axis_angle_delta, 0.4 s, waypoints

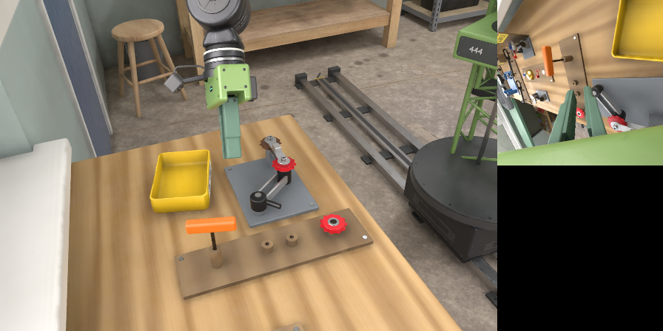R 1048 -25 116, 35 46 -81, -26 -79 -56, 15. Camera 1354 425 517, -48 -64 -60, -77 64 -7

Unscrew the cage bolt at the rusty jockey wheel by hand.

position: -2.6 -1.2 -0.4; rotation: 0.13 0.55 -0.83 30.5
